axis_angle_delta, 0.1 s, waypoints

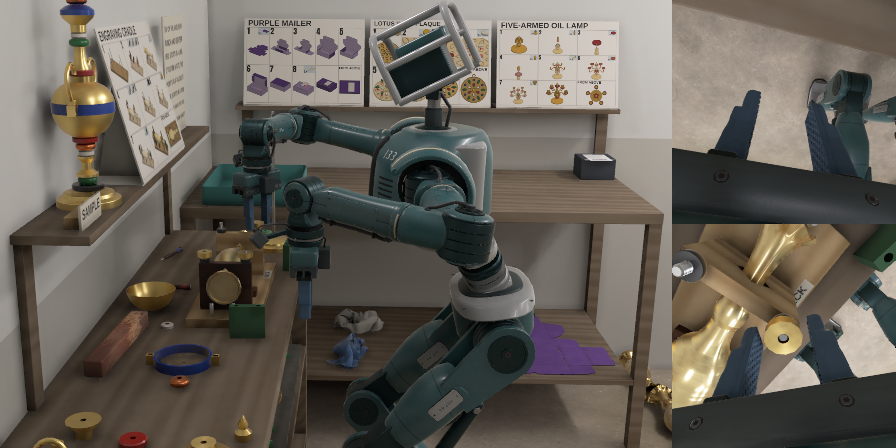R 420 -65 896, 0 -1 -100, -65 -76 1, 39. L 279 402 861, 0 0 -100, 0 -100 0, 40. Base. Camera 180 1933 1420, 3 -97 -25, -100 -3 1

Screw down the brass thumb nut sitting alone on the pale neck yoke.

right position: 0.0 0.0 -0.1; rotation: 0.00 0.02 1.00 41.0
left position: 0.0 0.0 0.0
base: 0.0 0.1 0.0
